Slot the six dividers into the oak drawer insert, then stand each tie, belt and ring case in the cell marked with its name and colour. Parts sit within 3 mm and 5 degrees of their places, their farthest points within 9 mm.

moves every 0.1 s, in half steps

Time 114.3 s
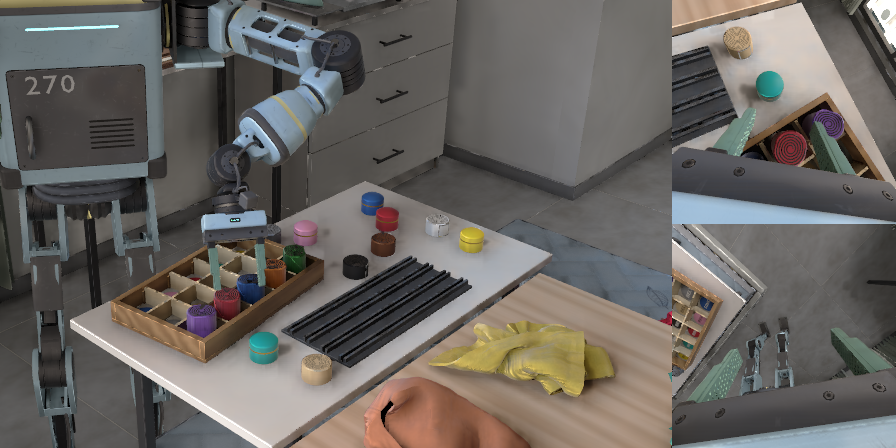C527 R348667637500600500403500475110e279645646 L466729628513582444403500476068e506652711

L570512434500488500500
L570518437498488501500
L570518437500486500500e482504473
L569518439500488500500e477504467
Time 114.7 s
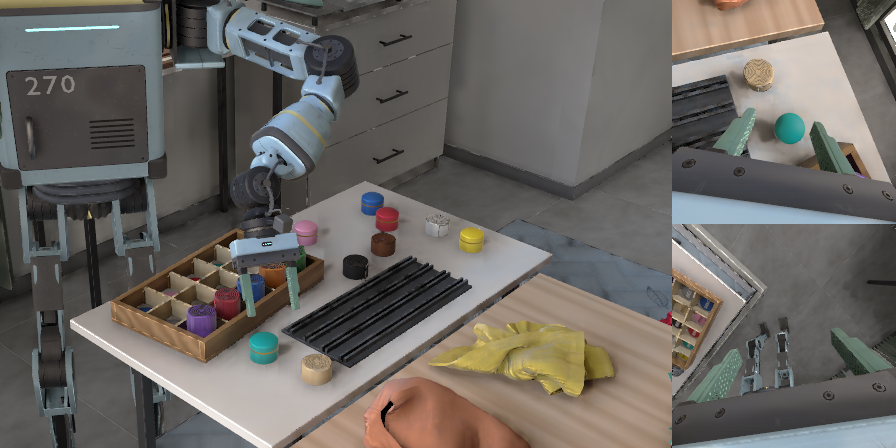C527 R348667637500600500403500475110e279645646 L481734613518582446406499467068e503653706

L570518437499488498500
L571520439499488498500
L567526443500488500500
L549526458500490500500
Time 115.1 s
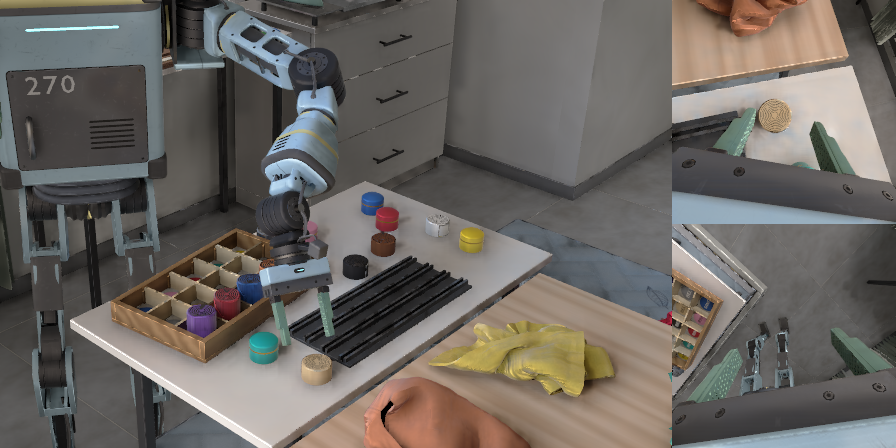C527 R348667637500600500403500475110e279645646 L496738600523582447409499458068e496657698

L529528475500494500500
L512518490499496498500
hold
hold
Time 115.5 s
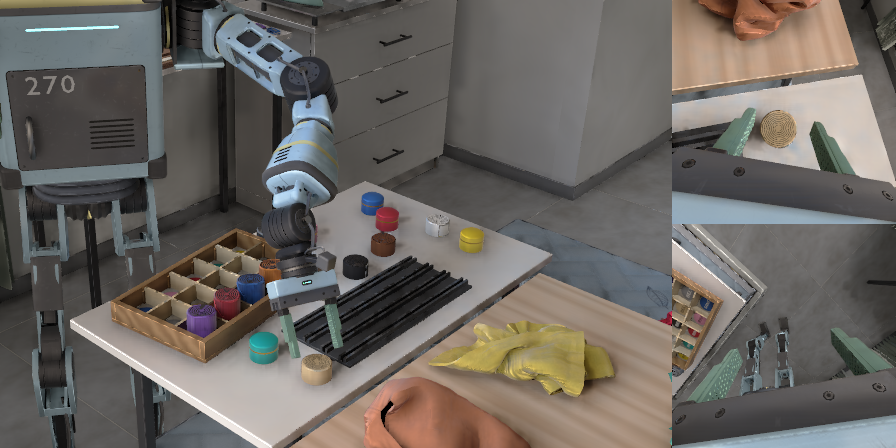C527 R348667637500600500403500475110e279645646 L499741598525582448410499456068e492661695

hold
hold
hold
L501510502
L503518503
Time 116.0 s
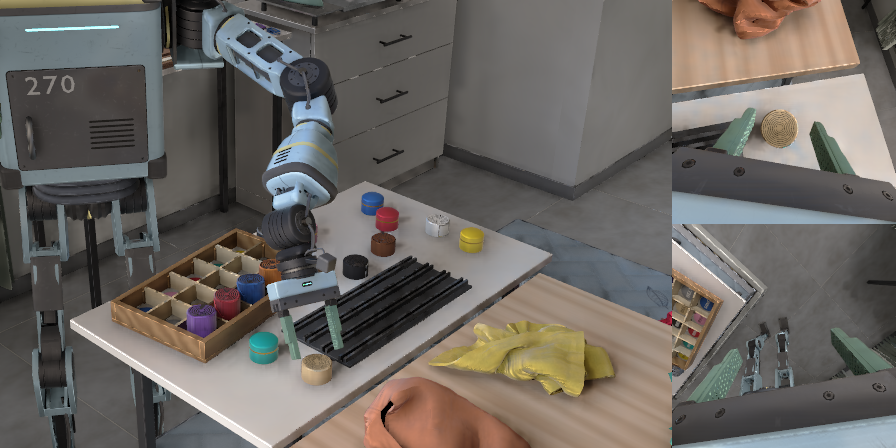C527 R348667637500600500403500475110e279645646 L499743598525582448410499456068e492661695

L503520503
L500514500
L499514498
L500514500
